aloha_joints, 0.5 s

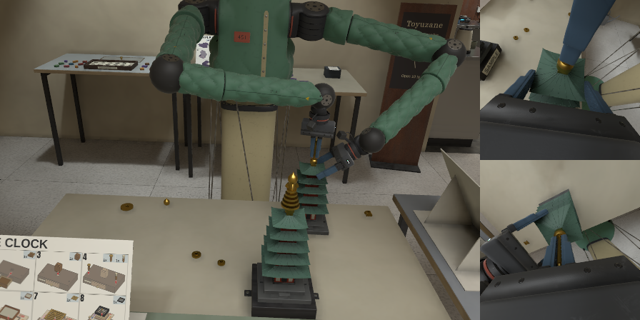R joints 80 5 -100 107 76 -82 116, 534 237 298, 0 0 -100, -22 -98 0, 7. L joints 68 73 -105 119 130 -33 -87, 535 257 237, -2 -81 -58, -100 3 0, 92. Torso joints 842. Base. Camera 1816 -12 889, -90 -1 -44, -2 100 3
[1.180, 1.276, -1.831, 2.078, 2.267, -0.581, -1.513, 0.84, 1.391, 0.094, -1.753, 1.863, 1.334, -1.433, 2.024, 0.07, 0.842, 0.000, 0.000, 0.000]

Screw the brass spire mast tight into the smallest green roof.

[1.179, 1.276, -1.830, 2.078, 2.270, -0.582, -1.516, 0.79, 1.380, 0.097, -1.742, 1.866, 1.320, -1.447, 2.266, 0.20, 0.841, 0.000, 0.000, 0.000]
